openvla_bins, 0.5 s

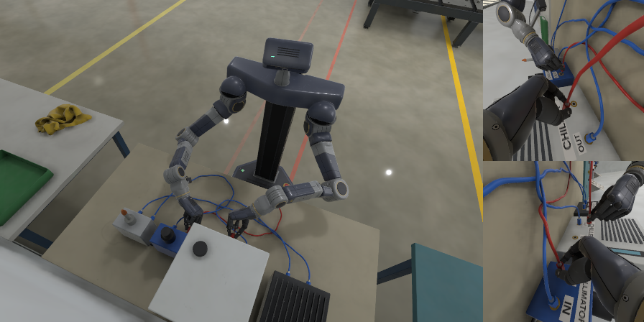R -215 283 1019, -25 95 17, 95 28 -16, 4, tips 16 33 125, 16 60 125, 7 45 63, -10 43 56, -22 42 50. L -34 291 962, -30 94 14, 93 33 -19, 4, tips 16 -33 124, 16 -59 126, 7 -45 62, -10 -43 55, -22 -42 51. Base. Camera 1058, 4 -58 -81

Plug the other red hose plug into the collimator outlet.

126 132 124 128 128 128 0 128 128 128 128 128 128 128 128 128 128 128 128 128 128 128 128 128 128 128 128 128 0 128 128 128 128 128 128 128 128 128 128 128 128 128 128 128 128 128 128
